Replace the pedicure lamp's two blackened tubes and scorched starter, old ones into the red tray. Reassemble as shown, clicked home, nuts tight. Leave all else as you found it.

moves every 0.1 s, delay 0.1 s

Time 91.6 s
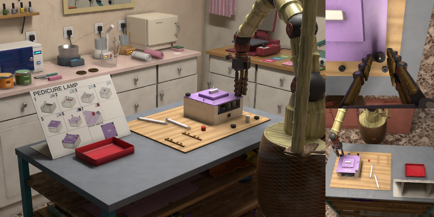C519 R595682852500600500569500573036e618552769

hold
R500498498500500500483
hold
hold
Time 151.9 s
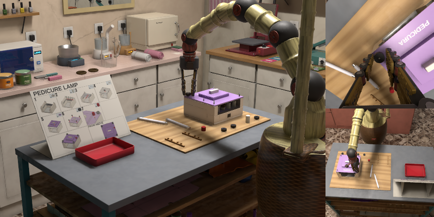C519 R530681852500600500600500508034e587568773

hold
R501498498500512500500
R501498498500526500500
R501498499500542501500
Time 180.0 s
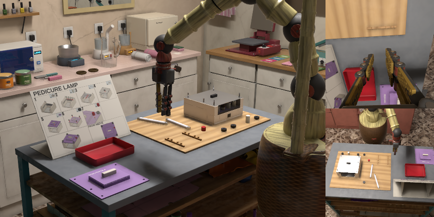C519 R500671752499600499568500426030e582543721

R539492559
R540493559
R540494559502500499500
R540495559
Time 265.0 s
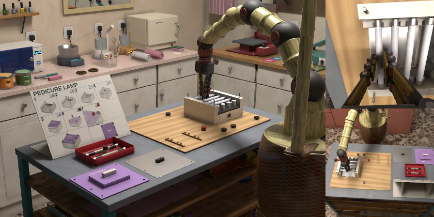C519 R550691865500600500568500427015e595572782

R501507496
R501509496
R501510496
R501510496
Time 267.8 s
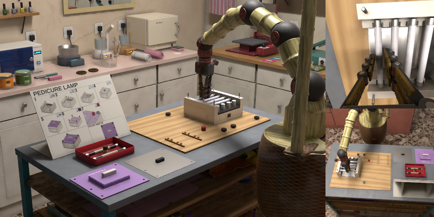C519 R550692864501600501568500427023e595572782

hold
hold
R500483498499500501500
R500468498
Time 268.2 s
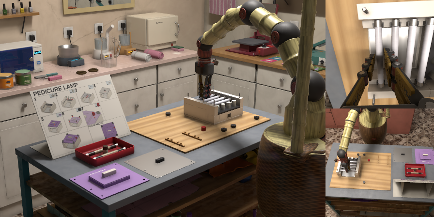C519 R550692865501600500568500427023e595573782

R500455499
R500454496500500500506
R496458487
R491467474
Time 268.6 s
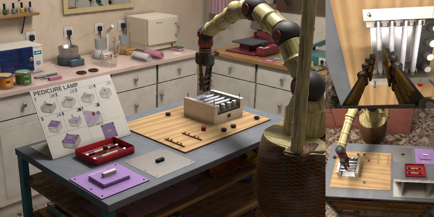C519 R550677864500600500568500427023e597566778

R484478455
R479485441
R478493434
R478498434
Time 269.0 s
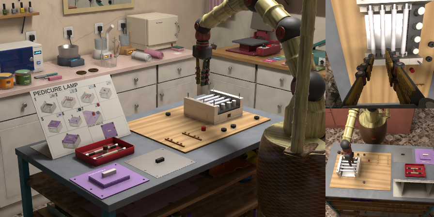C519 R545668849500600500568500427029e597555766

R478503434
R478504435
R478506435
R478507435
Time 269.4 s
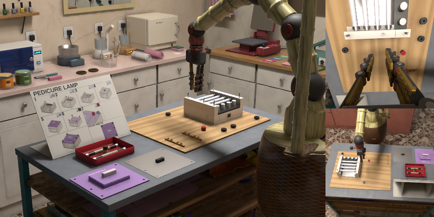C519 R536668822500600501568500427029e595547752

R478509434
R478510435499500501500
R478511436
R478512436
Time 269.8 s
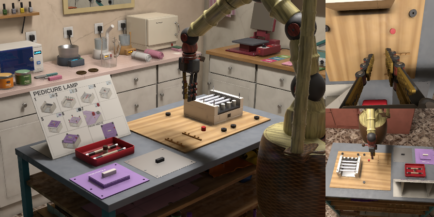C519 R526672796500600501568500427029e593543739

R478513436
R478514436
R479515437
R479515437
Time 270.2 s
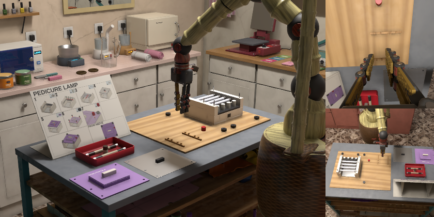C519 R517678770500600501568501427029e589542729

R480517437
R479517437
R479519438498500501500
R479520439
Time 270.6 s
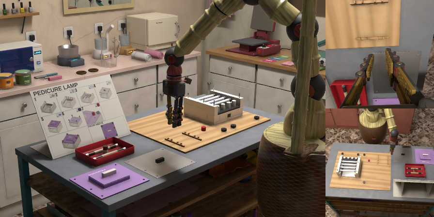C519 R509685744501600501568501427029e583544720

R481522444
R484522452
R489521465
R493517479
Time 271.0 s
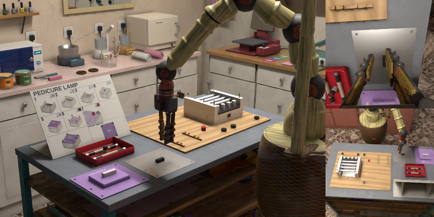C519 R501694722500600501568500427029e575549711

R497509491
hold
hold
R501498500
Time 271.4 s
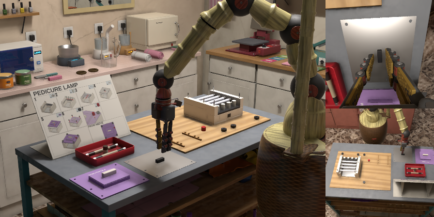C519 R499699716500600500568500427029e571552709

hold
hold
hold
R502499501
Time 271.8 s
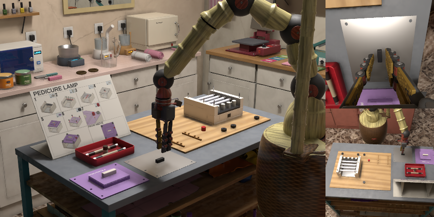C519 R499699716500600500568500427029e571552709

R503499502
hold
hold
hold
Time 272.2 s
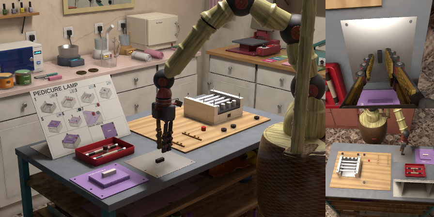C519 R499699716500600500568500427029e571552709

R495499494
R491502490
R492508492
R498513497
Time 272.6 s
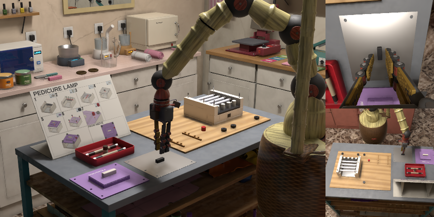C519 R497700714500600500568500427029e570553708

R501516500
R502516500
R502516500
R501513500
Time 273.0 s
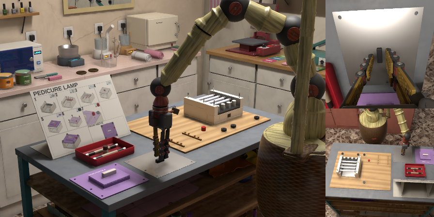C519 R496707714500600500568500427029e566557708

R501507500
hold
hold
R502498500500499500472
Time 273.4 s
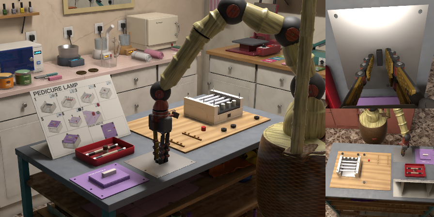C519 R496710714500600500568500427029e564560708

hold
R501498500500500500500
hold
hold
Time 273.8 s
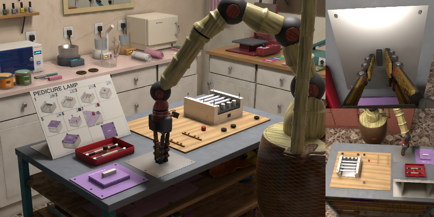C519 R496710714500600500569500427018e564560708

hold
hold
hold
hold
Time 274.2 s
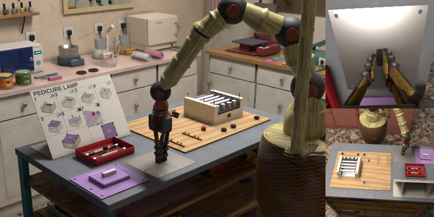C519 R496710713500600500569500427014e564560708

hold
hold
R501485501
R503472504
R509459517
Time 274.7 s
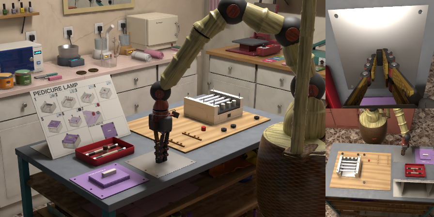C519 R496709714500600500569500427014e564559708

R518456531
R523458545
R526463553
R528468558
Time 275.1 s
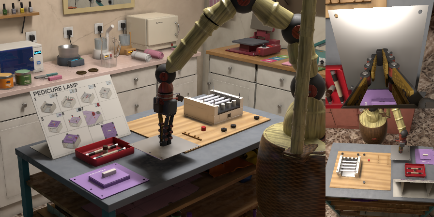C519 R503692727499600499569500427014e579547715

R529471560
R530474560
R531477560
R530478561
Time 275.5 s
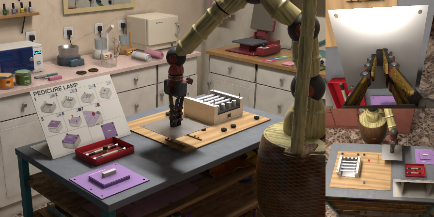C519 R513682748499600498569499427014e587542721

R531479562
R531480563
R531482562
R531484563502500499500
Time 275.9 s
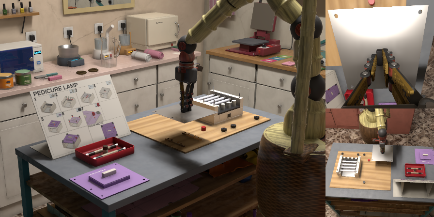C519 R524674773499600498569499427014e595540729

R532485563
R532486563
R532487563
R532489564
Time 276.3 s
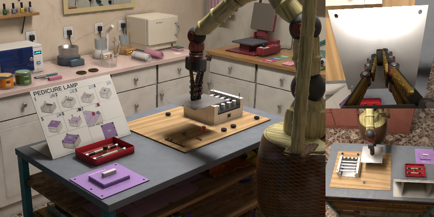C519 R536669797500600499569499427014e600540738

R532491564
R532494564
R532495564
R532501562
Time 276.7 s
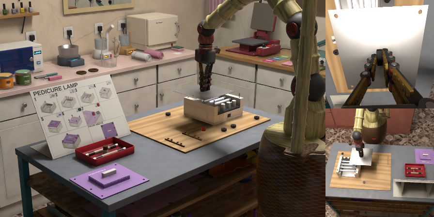C519 R548666823500600499569499427014e603543750

R530506560
R524515549
R518520535
R510520518
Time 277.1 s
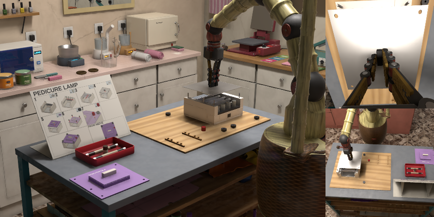C519 R560669847500600498569499427014e604551765

R503515505
R500508499
R500502498501501500500
hold
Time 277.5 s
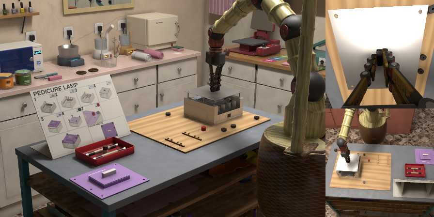C519 R562676852500600499569500427014e604555769

hold
hold
hold
hold
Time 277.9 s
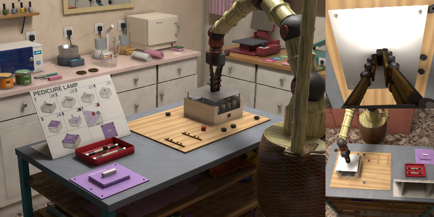C519 R562676852500600500568500427014e604555769

R499497497
hold
hold
hold
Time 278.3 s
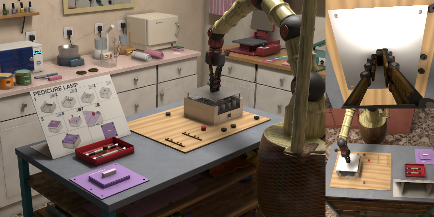C519 R562676852500600500568500427014e604555769

R500498498
R500500498
R500502498
R501503498
R501504498
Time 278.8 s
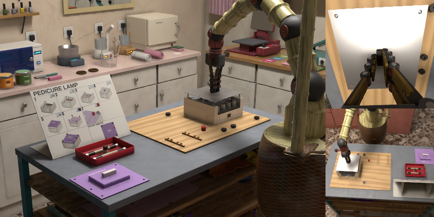C519 R562678852500600500568500427014e604556769

R501504498
R500504498
R500503499
R500503499
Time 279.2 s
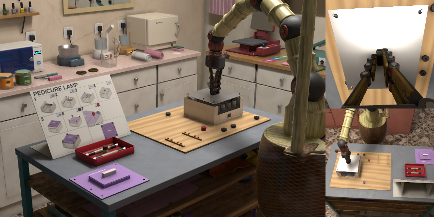C519 R562680851500600500568500427014e603556770

R500503499
R500503498
R500503498
R500503498
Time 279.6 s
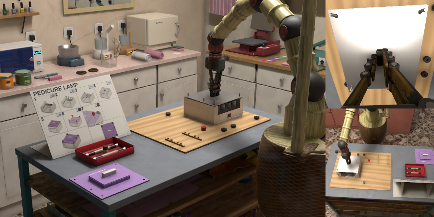C519 R562683851500600500568500427014e603558771

hold
R501500499
hold
hold
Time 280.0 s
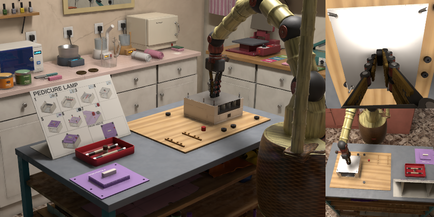C519 R562684852500600499568500427014e603558771

R500499498501500500514
hold
hold
hold
R500498499
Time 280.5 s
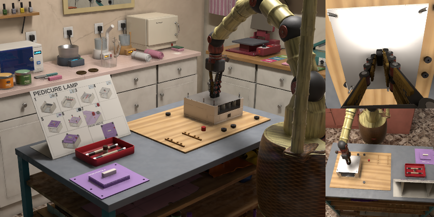C519 R562684851500600500568500427023e603558771

hold
hold
hold
hold
R501485498
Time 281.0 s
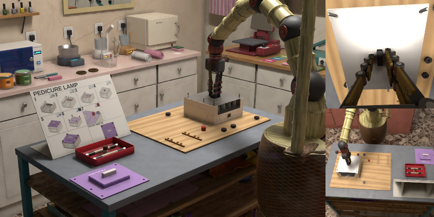C519 R562684852500600500568500427028e603558771

R500472497500500499503
R497462493
R491464484
R481470469
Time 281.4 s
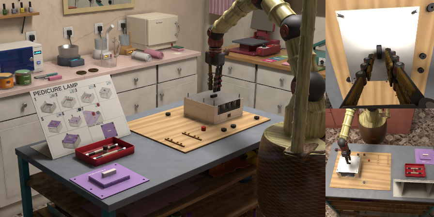C519 R561674850500600500568500427028e604554768

R471476454
R466484444
R464489441
R464495441
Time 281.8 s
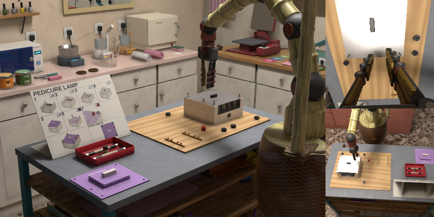C519 R550665832501600501568500427031e602546756

R464497442499500501500
R464500442
R464501441
R464503441
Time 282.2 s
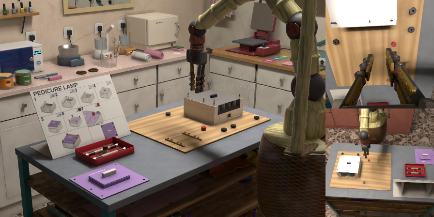C519 R533665805501600501568500427031e598541741

R464503442
R465505441
R464505442
R464505442
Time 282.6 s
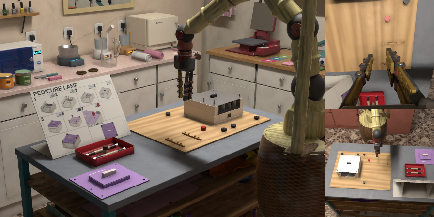C519 R520667785501600501568500427031e594541734

R465506442
R465507442
R465508443
R465509443
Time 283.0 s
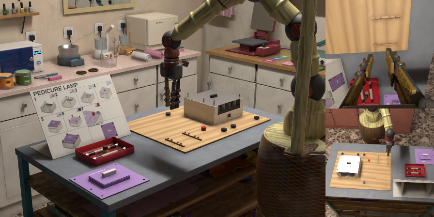C519 R506670761501600501568500427031e587542726

R465509443
R465509443
R465510443
R465511443
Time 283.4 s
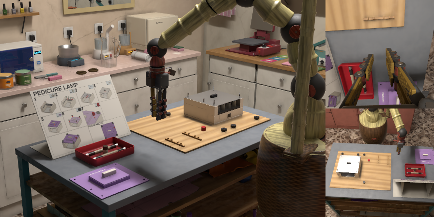C519 R491674738501600501568500427031e578545718

R465511443
R465512443
R465513443
R465514443
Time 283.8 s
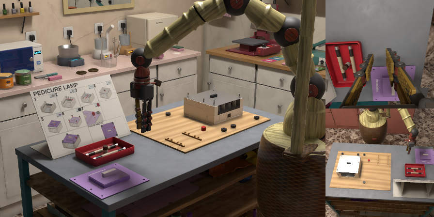C519 R475680712501600501568500427031e564554706

R465514444
R466516444
R467518445498500501500
R469519449
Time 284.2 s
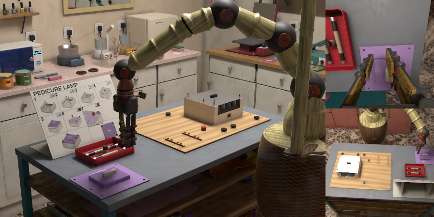C519 R462686692501600501568500427031e555562698

R473519456
R481519468
R489516480
R495509492
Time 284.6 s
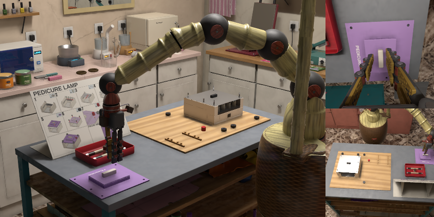C519 R452694676501600501568499427031e546574690

R499502498
hold
hold
hold
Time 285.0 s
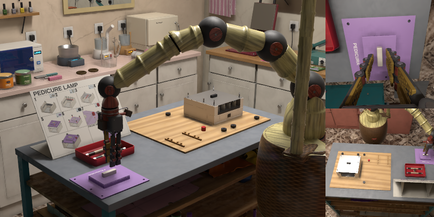C519 R451696675501600500568499427031e545577689

hold
hold
R503498502
hold
hold
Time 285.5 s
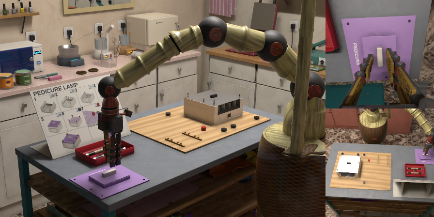C519 R452696675501600500568499427031e545577689

hold
hold
R496500495
R492502491
R494510492
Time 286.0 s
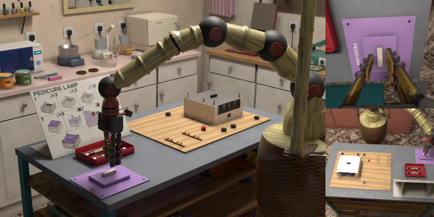C519 R451696674500600500568500427031e544577689

R499518497
R502521500
R502518500500500501500
R501509500
